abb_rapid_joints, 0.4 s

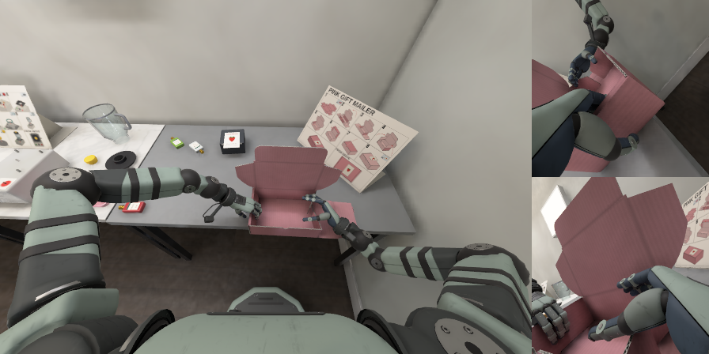R joints 57 60 55 101 -58 -19 -44, 428 -145 881, 9 99 -12, 95 -5 29, 67, tips 15 2 106, 17 80 107, 3 83 106, -9 86 102. L joints 95 39 57 104 22 -18 -115, 422 63 835, 0 -10 -99, 6 99 -10, 30, tips 13 -24 103, 18 -67 105, 3 -67 105, -11 -69 102. Torso joints 729. Base. Head 0 52. Camera 127 -1 1455, 61 0 -79, 0 -100 0
T_ROB_R: MoveAbsJ [57.3,60.2,55.1,101.1,-58.1,-18.6,-43.5], vmax, fine, tool0;
T_ROB_R: g_MoveTo 66.8;
T_ROB_R: Set_thumb [15.0,2.0,106.4];
T_ROB_R: Set_index [17.2,79.7,107.0];
T_ROB_R: Set_middle [3.4,83.1,105.6];
T_ROB_R: Set_ring [-8.8,85.9,101.9];
T_ROB_L: MoveAbsJ [95.5,39.0,56.8,104.3,21.8,-17.5,-115.2], vmax, fine, tool0;
T_ROB_L: g_MoveTo 30.5;
T_ROB_L: Set_thumb [13.3,-24.0,102.7];
T_ROB_L: Set_index [18.0,-67.0,105.1];
T_ROB_L: Set_middle [3.1,-67.1,104.5];
T_ROB_L: Set_ring [-10.7,-68.9,101.8];
Set_torso [729.2];
Set_base [0.0,0.0,0.0];
Set_head [0.0,52.0];

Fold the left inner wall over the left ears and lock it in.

T_ROB_R: MoveAbsJ [56.6,59.6,55.4,100.1,-58.5,-18.6,-42.7], vmax, fine, tool0;
T_ROB_R: g_MoveTo 70.5;
T_ROB_R: Set_thumb [12.8,-1.4,105.5];
T_ROB_R: Set_index [17.2,82.0,105.9];
T_ROB_R: Set_middle [3.4,83.2,105.6];
T_ROB_R: Set_ring [-10.8,84.8,102.3];
T_ROB_L: MoveAbsJ [95.6,38.8,56.2,104.0,22.5,-17.0,-115.1], vmax, fine, tool0;
T_ROB_L: g_MoveTo 13.7;
T_ROB_L: Set_thumb [13.9,-33.1,101.0];
T_ROB_L: Set_index [17.3,-54.8,103.9];
T_ROB_L: Set_middle [3.5,-59.0,104.2];
T_ROB_L: Set_ring [-10.7,-66.4,101.8];
